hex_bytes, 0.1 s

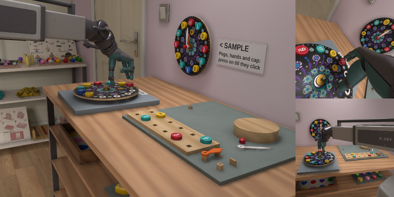R -101 264 1201, 8 100 2, 65 -7 76, 79, tips 15 0 122, 24 95 122, 6 95 123, -9 31 79, -18 32 70. Base. Camera 350, 1 27 96, 100 -2 0

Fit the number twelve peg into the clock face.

8027FE8267E77F27FF250800800800800800800800800800800800800800800800800800800
